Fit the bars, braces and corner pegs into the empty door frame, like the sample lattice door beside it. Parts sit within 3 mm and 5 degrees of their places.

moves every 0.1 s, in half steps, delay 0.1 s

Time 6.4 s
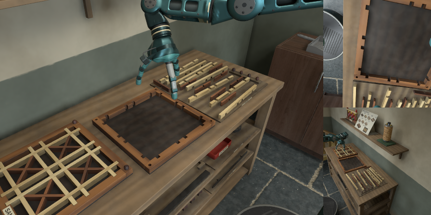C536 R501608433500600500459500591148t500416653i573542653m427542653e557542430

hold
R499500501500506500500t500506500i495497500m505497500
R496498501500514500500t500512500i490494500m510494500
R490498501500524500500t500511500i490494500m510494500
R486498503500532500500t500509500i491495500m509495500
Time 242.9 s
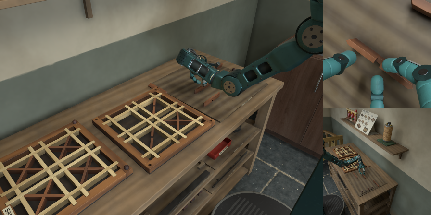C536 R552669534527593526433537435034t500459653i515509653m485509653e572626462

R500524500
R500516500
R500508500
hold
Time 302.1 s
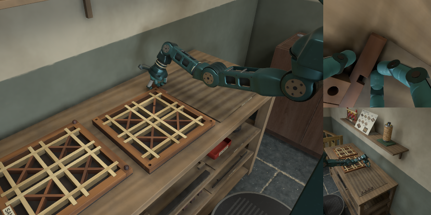C536 R492677542491589545568473568022t500459653i508505652m494504652e555628482

Rt500504501
Rt500503500
Rt500499498
R500510503504500496500t500496498
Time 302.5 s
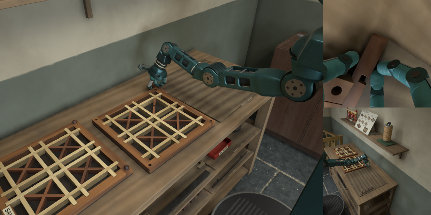C536 R492677542491589544568473568019t500463655i508505652m494504652e555628482

R501508501510500490500t500496498
R500508500510500490500t500495499
Rt500495500
hold
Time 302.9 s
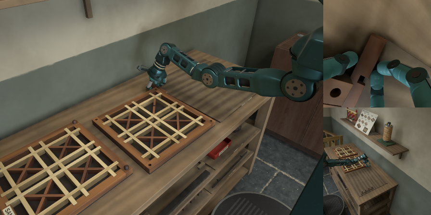C536 R491677542494587548567468567020t500462652i508505652m494504652e553628480

R501508501500500497500t500495503
Rt500499503
R501510501t500503503
Rt500502502
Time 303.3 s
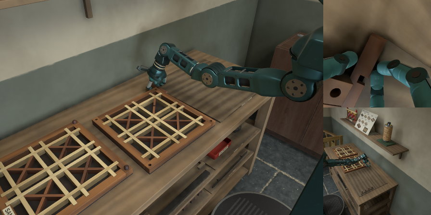C536 R492676542495587548567467567020t500461653i508505652m494504652e553628480

R503512503t500509500
Rt500512498
Rt500512497
Rt500508497m502499499
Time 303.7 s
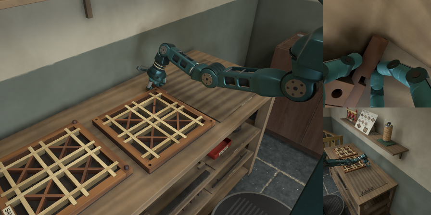C536 R491677542495587548567467567015t500469654i508505652m493504652e553628480

Rt500505497m503498499
Rt500503498m504498498
Rt500502498m505497498
Rt500502498m505497497
Rm506497497
Rt500504499
